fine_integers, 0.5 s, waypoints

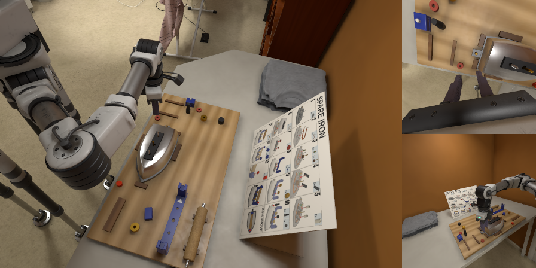R 521 156 115, 0 -1 -100, 44 -90 1, 34. Base. Camera 786 -374 752, -10 59 -80, 96 27 7
52143,15628,11455,30499,7134,-16,3361,0,0,0

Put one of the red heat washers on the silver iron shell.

51187,18414,7568,28210,13771,-56,3361,2,-3,-1
